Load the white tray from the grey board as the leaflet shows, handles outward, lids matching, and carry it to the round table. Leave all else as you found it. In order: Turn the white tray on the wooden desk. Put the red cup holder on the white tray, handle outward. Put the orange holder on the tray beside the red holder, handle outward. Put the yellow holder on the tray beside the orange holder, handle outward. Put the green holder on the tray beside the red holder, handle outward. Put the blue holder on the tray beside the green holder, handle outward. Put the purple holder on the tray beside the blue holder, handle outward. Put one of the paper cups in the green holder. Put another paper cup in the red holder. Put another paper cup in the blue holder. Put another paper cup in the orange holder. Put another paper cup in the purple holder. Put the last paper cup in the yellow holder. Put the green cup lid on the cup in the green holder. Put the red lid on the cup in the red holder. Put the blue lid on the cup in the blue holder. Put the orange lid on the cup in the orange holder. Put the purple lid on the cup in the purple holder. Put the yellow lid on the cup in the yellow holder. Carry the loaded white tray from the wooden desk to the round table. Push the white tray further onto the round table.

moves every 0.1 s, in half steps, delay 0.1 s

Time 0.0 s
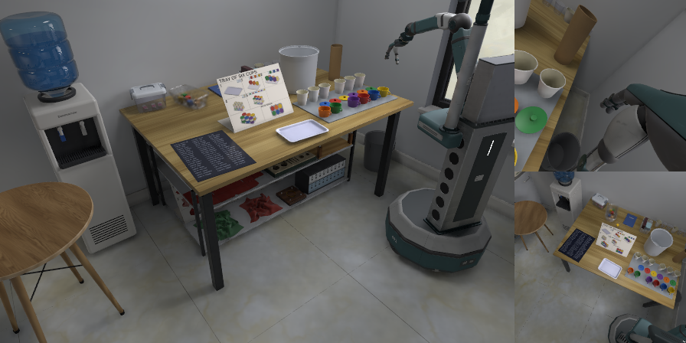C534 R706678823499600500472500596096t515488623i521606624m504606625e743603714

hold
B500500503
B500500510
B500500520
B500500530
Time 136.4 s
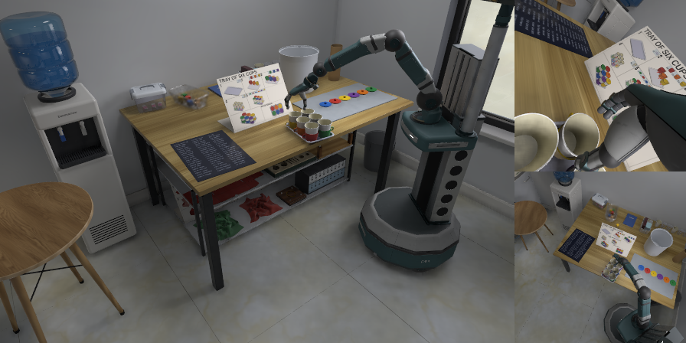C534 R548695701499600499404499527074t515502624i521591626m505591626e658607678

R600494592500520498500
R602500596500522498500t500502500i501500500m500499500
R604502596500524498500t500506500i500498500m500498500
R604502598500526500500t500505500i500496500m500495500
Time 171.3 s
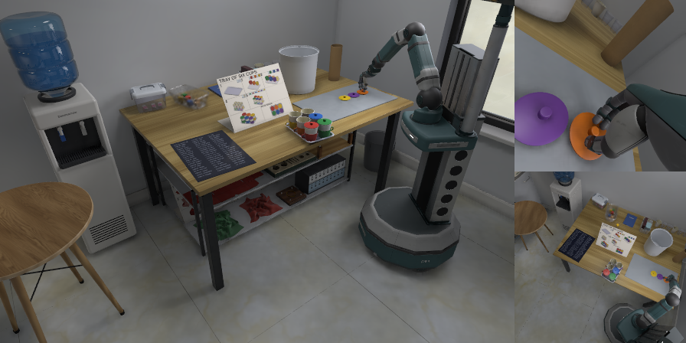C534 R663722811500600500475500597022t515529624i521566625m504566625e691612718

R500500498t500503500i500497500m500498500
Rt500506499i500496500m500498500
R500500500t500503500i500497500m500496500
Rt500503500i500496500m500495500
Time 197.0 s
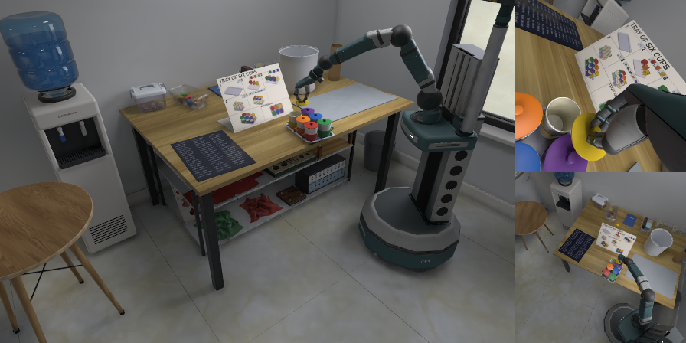C534 R552693706500600500404500528007t515535624i521558626m504558625e659606678

R468514462498494502500
R483510479500496502500
hold
hold
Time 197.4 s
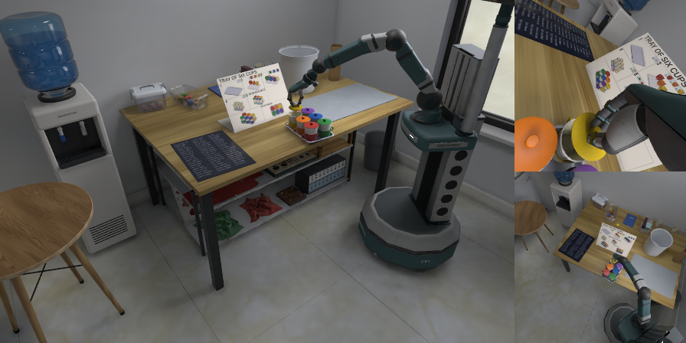C534 R545695697500600500402500522007t515535624i521558626m504558625e654610676

hold
R500516498
R500530498
R500534500
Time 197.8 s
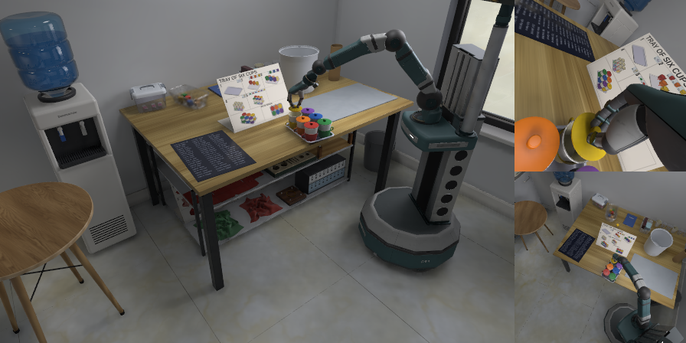C534 R545698697500600500402500522007t515535624i521558626m504558625e653611677

R500530500
R500524500
R500518500t502508498i500494498
R500510500t501503499i500498499m500499499
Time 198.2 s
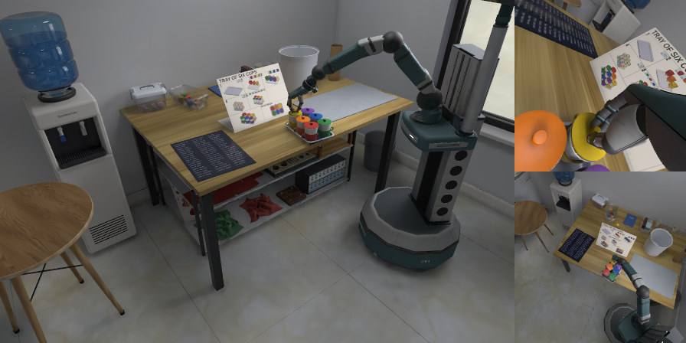C534 R545703697500600500402500522007t515535624i521558626m504558625e651612677

R500504500t500499500i500501500m500501500
Rt500497500i500504500m500504500
Rt500495500i500506500m500506500
Rt500490500i500511500m500511500
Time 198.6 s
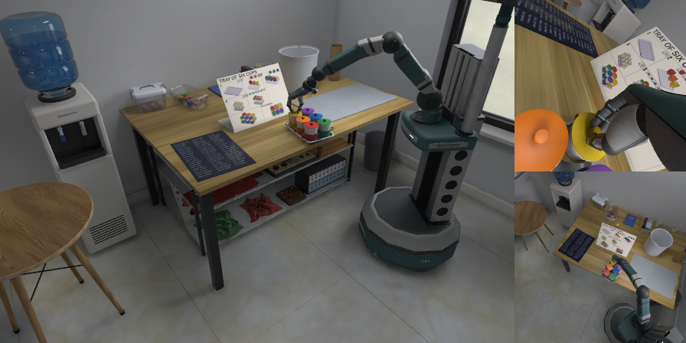C534 R545704697500600500402500522011t515533624i521559625m503560625e651612677

Rt500489500i500512500m500508500
Rt500490500i500510500m501504500
Rt500493500i500507500
Ri500503500
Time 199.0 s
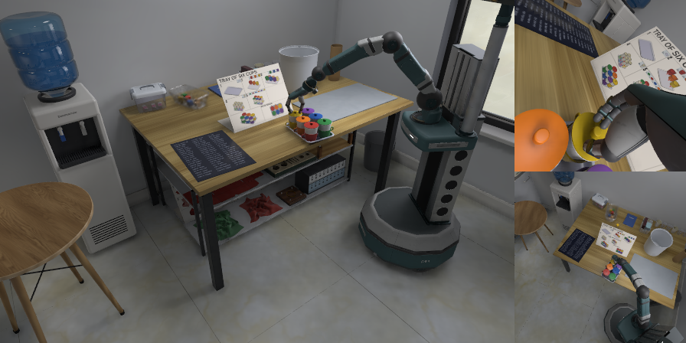C534 R545704697500600500402500522032t515523624i521571625m504568625e651612677

Rt501503500i500501500
Rt501509499i500496499
Rt501514498i500493499m500498499
Rt501512498i500493499m500497499
R500500500
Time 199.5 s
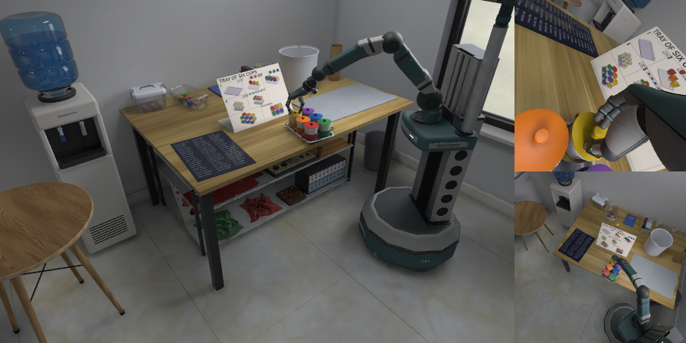C534 R545704697500600500402500522025t516528623i521569624m504567625e651612677

Rt500504499i500497500m500498500
Rt500501500
Rt499491502i500503501m500503501
hold
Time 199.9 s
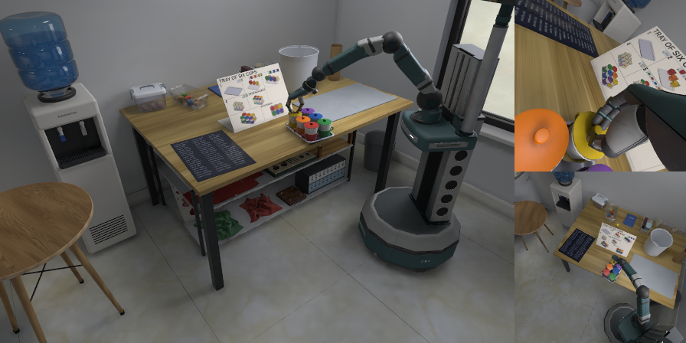C534 R545704697500600500402500522014t516535622i521564624m504565624e651612677

R500496500
R500478500i500502501
R504458502
R523446509506494496500t500499500
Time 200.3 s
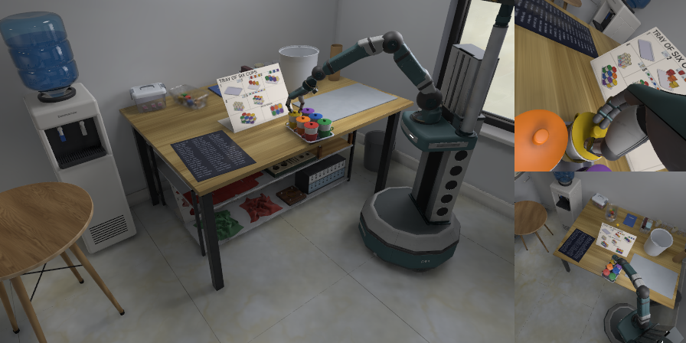C534 R545701697500600500402500522027t515526624i521568625m504568625e653611677

R547446521513484491500t500498500i500501500m500502500
R580466535521474487500
R607488547527466482500t500497500i500502499m500503500
R622498552531460478500i500502500
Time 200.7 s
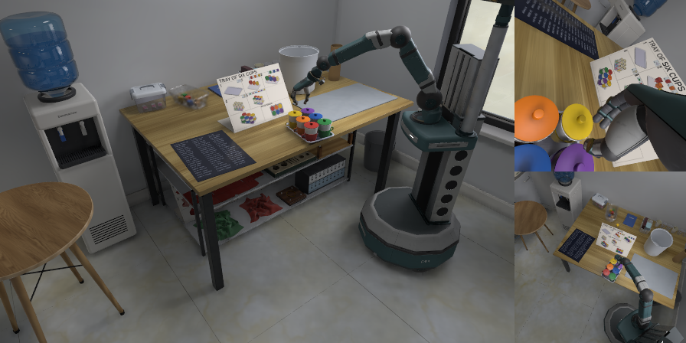C534 R558692703506599513400505508029t515525624i521569626m504569625e664603676

R626500554529460476500t500498500i500503500m500502500
R626502556527462476500i500502500
R626504558524462474500t500498500i500502500m500502500
R628502560524462474500
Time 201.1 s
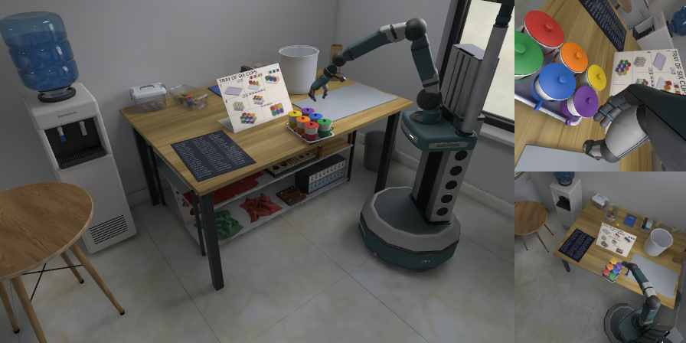C534 R585692715514592536404522482034t515523624i521572625m504572625e680597675

R628502560522462475500t500497500i500502500m500502500
R630502560518466473500
R630502562516468473500t500497500i500502500m500502500
R630502564514468475500
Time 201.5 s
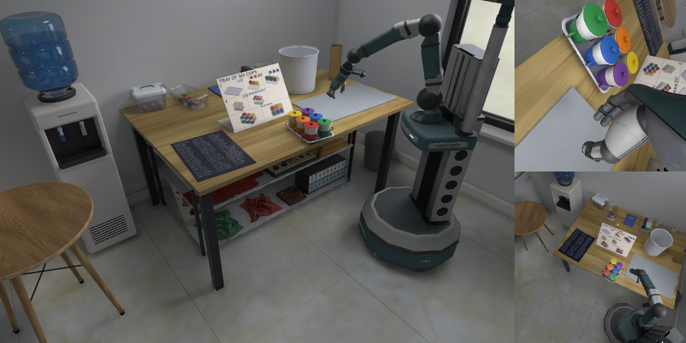C534 R612692727518582554417542463038t515520624i521574625m504574625e693593672

R632502564512470475500t501498500i500502500m500502500
R632502564510474473500i500502500m500502500
R632502566506474476500t500498500i500503500m500503500
R632502566504476476500m500502500
